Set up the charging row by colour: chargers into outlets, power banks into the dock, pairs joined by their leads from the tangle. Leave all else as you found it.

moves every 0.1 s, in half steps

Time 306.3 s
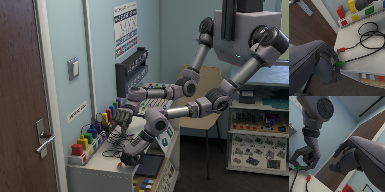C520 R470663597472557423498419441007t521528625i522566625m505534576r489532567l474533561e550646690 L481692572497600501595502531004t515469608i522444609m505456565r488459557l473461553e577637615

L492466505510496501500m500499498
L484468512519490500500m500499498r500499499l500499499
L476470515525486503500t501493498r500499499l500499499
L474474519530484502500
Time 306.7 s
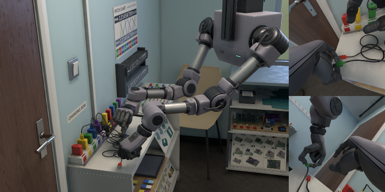C520 R470663597472557423498419441007t521528625i522566625m505534576r489532567l474533561e550646690 L478685575495599514593499538005t515469608i522444609m505455563r488457556l472460551e575635614

L475474520532484501500
L473472521532484501500
L473472521532484501500
L475470520531486500500
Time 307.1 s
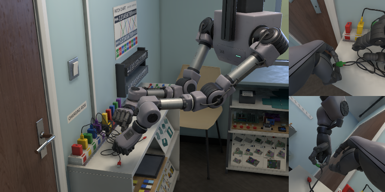C520 R470663597472557423498419441007t521528625i522566625m505534576r489532567l474533561e550646690 L473680580492594534588491546004t514469608i522444609m505455562r488457555l472460551e570629611

L478472518528488499500
L482474516525488498500
L489482512518490498500t502496498i500505497
L494492506509496499500t502497499i500503498m500500501r500500501l500500501
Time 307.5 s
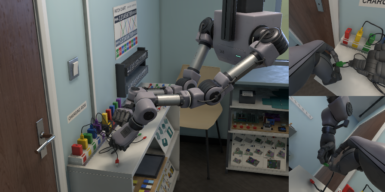C520 R470663597472557423498419441007t521528625i522566625m505534576r489532567l474533561e550646690 L469674584489586549584481551005t515469608i522444609m505455563r488457555l472460551e567625609

L498498501m500500503r500501502l500501502
Lm500501503r500501503
Lt501497499l500501502
hold
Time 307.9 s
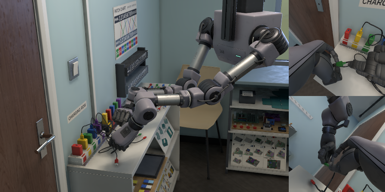C520 R470663597472557423498419441007t521528625i522566625m505534576r489532567l474533561e550646690 L468674584490586550584481551005t515469608i522444609m505456566r488458558l473461553e567625608

R496508490496502493500 L500502500504498507500
R490522476489506483500 L501502497510494515500
R486530466488508484500 L501502497511492517500
R488528465
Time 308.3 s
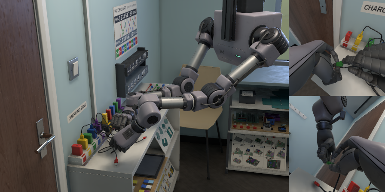C520 R468667591474554420488416447007t521528625i522566625m505534576r489532567l474533561e547643688 L468675584480582554583485553005t515469608i522444609m505456566r488458559l473461554e570629608

R489522471499502498500
R492514479
R496510486
hold
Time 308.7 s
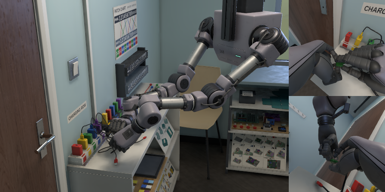C520 R467670587474554420488416447007t521528625i522566625m505534576r489532567l474533561e541638685 L468674584480582554583486553005t515469608i522444609m505456566r488458559l473461554e571629608

hold
L500500500
hold
R500500500t500514499i499486498
Ri498477491
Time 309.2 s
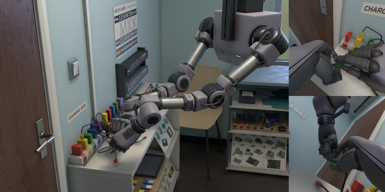C520 R467670587474554420488416447000t521534625i521558624m505534576r489532567l474533561e541637685 L468674584480582554583485553005t515469608i522444609m505456566r488458559l473461554e571629608

Ri498478490
Rt501511498i499482490
Rt502519495i498479487
Rt503527491i498480487
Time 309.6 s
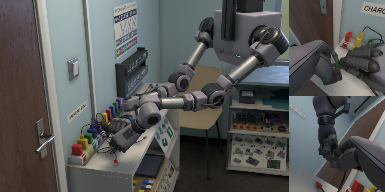C520 R467670587474554420488416447000t520534626i521550620m505534576r489532567l474533561e541637685 L468675584480582554583485553005t515470608i522444609m505456566r488458559l473461554e571629608

Rt504534486i499480487
Rt504538481
Rt505539479
hold
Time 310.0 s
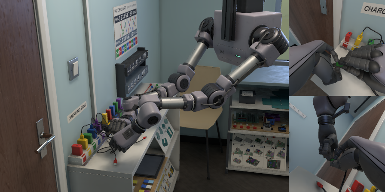C520 R467670588474554420488416447000t521538625i521553621m505534576r489532567l474533561e541637685 L468674584480582554583485553005t515469608i522444609m505456566r488458559l473461554e571629608

hold
hold
hold
R499498498
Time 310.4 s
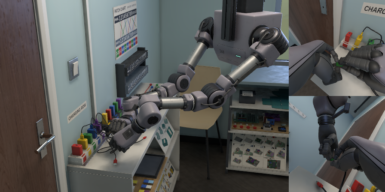C520 R467670588474554420488416447000t521538625i521554621m505534576r489532567l474533561e541637685 L468674584480582554583485553005t516469608i522444609m505456566r488458559l473461554e571629608

hold
hold
Lt500497500i500505498m500500501r500500501
Lt500496499
Li499506497m500500499r500500499l500500499
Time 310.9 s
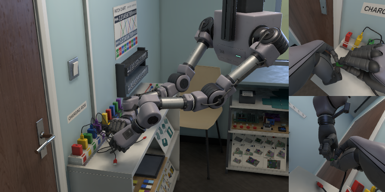C520 R467670587474554420488416447000t521538625i521554621m505534576r489532567l474533561e540637685 L468674584480582554583485553004t515469608i522444609m505456566r488458559l473461553e571629608

Lt500498499i500503498m500500499r500500499
Lt501500500i500499500l500500501
Lt500501500l500500501
Lt500501500i500499500
Lt500502500i500499500
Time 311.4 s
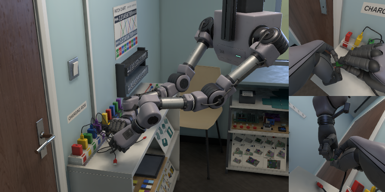C520 R467670587474554420488416447000t521538625i521554621m505534576r489532567l474533561e540637685 L468674584480582554583485553006t515470608i522442609m505456565r488458558l473461554e571629608

Li500499500
Lt500505500i500495500m500500501r500500501
Lt500503500i501492500m500500505r500501504l500501503
Lt500501500i501494500m500500506r500501505l500501504
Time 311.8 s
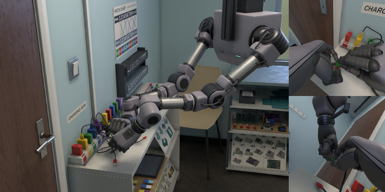C520 R467670587474554420488416447000t521538625i521554621m505534576r489532567l474533561e540637685 L468675584480582554583485553013t515474608i522437609m505456567r488459560l473461555e571629608

Lm500500506r500501505l500501504
Lt500499500m500500504r500501504
Ll500500502
L501500497l500500501
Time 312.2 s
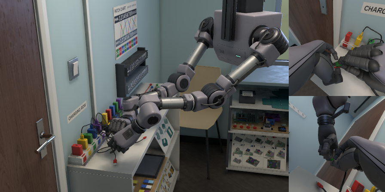C520 R467670587474554420488416447000t521538625i521554621m505534576r489532567l474533561e540637685 L468674584480582554583485553013t515473608i523434610m505456573r489460565l473462559e571629608

L503500493m500500501
L509500487
L513498480
L518492468
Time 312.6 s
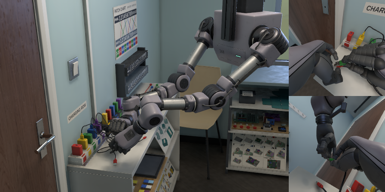C520 R467670587474554420488416447000t521538625i521554621m505534576r489532567l474533561e540637685 L470674581480582554583485553013t515473608i523434610m505456574r489460566l473462559e572630607

L523484455
L522484460
L513492480
hold
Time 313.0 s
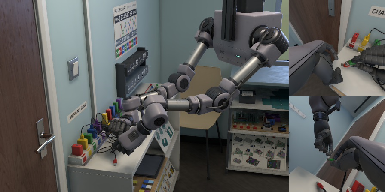C520 R467670587474554420488416447000t521538625i521554621m505534576r489532567l474533561e540637685 L474672574480582554583486553013t515473608i523434610m505456574r489460566l473462559e574631603

hold
hold
hold
B500501499
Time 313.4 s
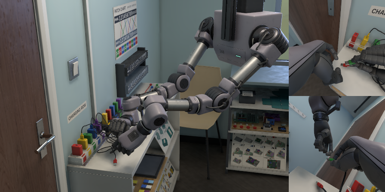C520 R467670587474554420488416447000t521538625i521554621m505534576r489532567l474533561e540637685 L474672575480582554583485553013t515473608i523434610m505456574r489460566l473462559e574631603

B503508496
B507519489
B512533480
L499496491500500500500 B517544473
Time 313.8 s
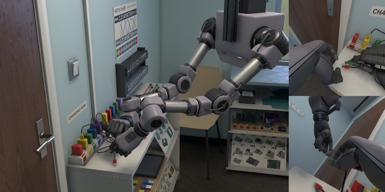C520 R464670584471554421486416447000t521538625i521554621m505534576r489532567l474533561e542637680 L471672571482582555585485550013t515473608i523434610m505456574r489460566l473462559e573631597

L500498496 B521553468
B522557466
B523559464
B522556465
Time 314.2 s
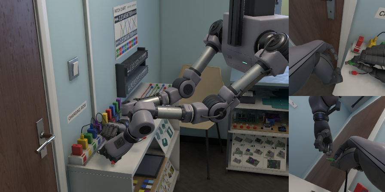C520 R457670574463554425481416449000t521538625i521554621m505534576r489532567l474533561e544637662 L462672560488582556590485541013t515473608i523434610m505456574r489460566l473462559e567631577

B518548470
B515539476
B510527484
B505513492
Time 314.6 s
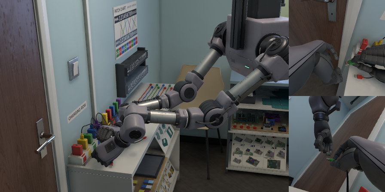C520 R452670568458554427477416451000t521538625i521554621m505534576r489532567l474533561e545637650 L457672554491582557593485535013t515473608i523434610m505456574r489460566l473462559e561631562

hold
hold
hold
hold
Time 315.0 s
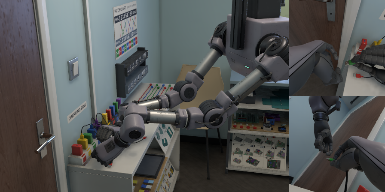C520 R452670569458554427477416450000t521538625i521554621m505534576r489532567l474533561e545637649 L457672555491582557593485535013t515473608i523434610m505456574r489460566l473462559e561631562

hold
hold
hold
hold
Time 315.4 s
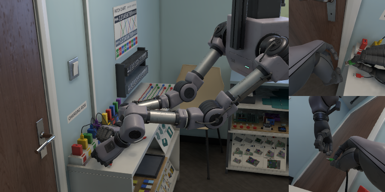C520 R452670569458554427477416450000t521538625i521554621m505534576r489532567l474533561e545637649 L457672555491582557593485535013t515473608i523434610m505456574r489460566l473462559e561631562

R504504502508496502500 L500502504503498498500
R506508506518494503500 L499506510506496499500
R506508513527492505500 L498508515508494497500
R504508521531494504500 L499508517510494496500
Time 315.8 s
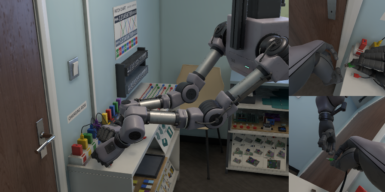C520 R454672571460563434482424438000t521538625i521554621m505534576r489532567l474533561e547638648 L456673557491579561591482537013t515473608i523434610m505456574r489460566l473462559e561631563

R497508533535498504500 L497508518511492495500
R494506539537502503500 L498510520511492495500
R487500546537508503500 L499512524513490494500
R483498551536512501500 L499512524513490494500
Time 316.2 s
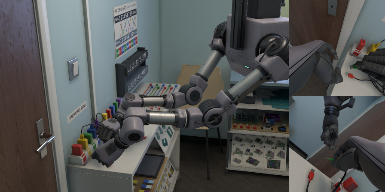C520 R452673580457577453481442421000t521538625i521554621m505534576r489532567l474533561e551641646 L456675562490574567588475541013t515473608i523434610m505456574r489460566l473462559e561631564

R480494555533514500500 L499512522513490494500
R479490556533516500500 L499510522513490494500
R476488555533518500500 L498510523513490494500
R472484553533520500500 L498510523513492494500
